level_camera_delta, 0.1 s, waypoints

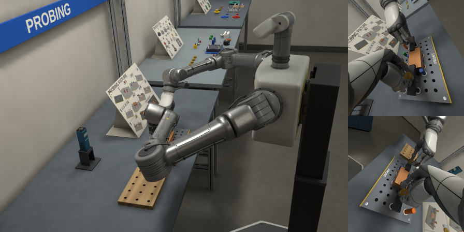R -73 901 1578, 1 100 1, -35 1 -94, 17, tips 16 33 134, 27 66 135, 6 65 134, -11 44 66. L -122 901 1402, 0 100 0, 16 0 -99, 17, tips 16 -34 134, 25 -68 135, 7 -64 134, -11 -44 66. Base. Camera 1000, -3 48 87, 100 5 0

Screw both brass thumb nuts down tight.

R501500499499575501485t501523492i496491497m500490496r500502494 L501499501500574499484t502476492i498515495m500507497r500498495 B500500500
